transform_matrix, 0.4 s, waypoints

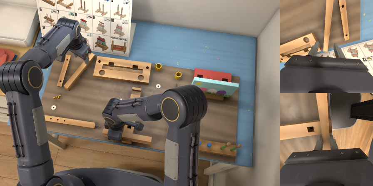R 325 47 57, -14 0 -99, -99 1 14, 21. L 613 266 105, 0 0 -100, 41 91 0, 50. Base. Camera 110 -91 1166, 34 7 -94, 18 -98 -1
right matrix: -0.014 -0.990 -0.138 0.325 -1.000 0.014 -0.003 0.047 0.005 0.138 -0.990 0.057; gripper: 0.021
left matrix: -0.914 0.406 0.000 0.613 0.406 0.914 -0.002 0.266 -0.001 -0.002 -1.000 0.105; gripper: 0.050
base: 0.000 0.000 0.000

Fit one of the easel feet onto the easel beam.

right matrix: -0.013 -0.991 -0.134 0.327 -1.000 0.014 -0.003 0.047 0.005 0.134 -0.991 0.055; gripper: 0.000
left matrix: -0.914 0.406 0.000 0.613 0.406 0.914 -0.001 0.266 -0.001 -0.001 -1.000 0.105
